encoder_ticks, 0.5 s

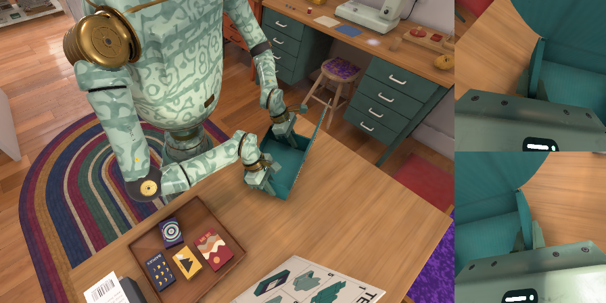R joints 34 27 -69 102 30 -86 93, 453 -101 27, 57 3 -82, 4 -100 -1, 10. L joints 25 27 -60 105 25 -90 93, 442 129 28, 58 3 -81, 6 -100 0, 10. Torso joints 393. Base. Camera 523 -515 746, -31 52 -79, 86 51 0
2430,2356,1266,3203,2395,1065,3108,10,2331,2361,1368,3243,2337,1026,3107,10,393,0,0,2048

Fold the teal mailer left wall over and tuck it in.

2423,2358,1256,3190,2352,1094,3116,8,2318,2361,1346,3222,2253,1073,3132,21,391,0,0,2048
